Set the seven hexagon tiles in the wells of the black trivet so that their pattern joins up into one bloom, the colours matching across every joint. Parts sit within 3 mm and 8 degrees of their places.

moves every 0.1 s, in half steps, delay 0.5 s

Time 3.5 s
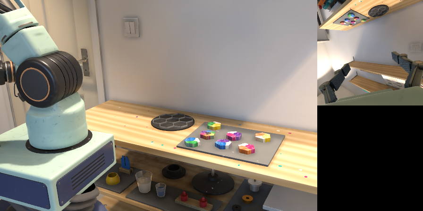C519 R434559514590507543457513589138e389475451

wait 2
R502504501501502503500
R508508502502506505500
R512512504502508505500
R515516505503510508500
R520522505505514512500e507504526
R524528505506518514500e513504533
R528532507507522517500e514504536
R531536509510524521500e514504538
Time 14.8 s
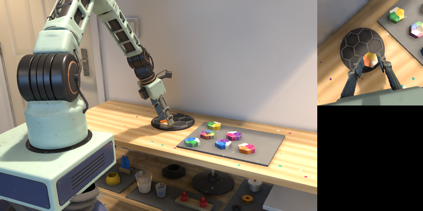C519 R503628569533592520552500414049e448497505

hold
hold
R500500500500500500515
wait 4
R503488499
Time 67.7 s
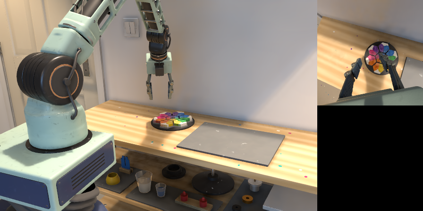C519 R498606581499592539600500502064e482489485

hold
hold
hold
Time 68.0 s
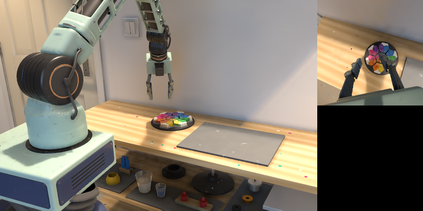C519 R498606581499592539600500502064e482489485

done
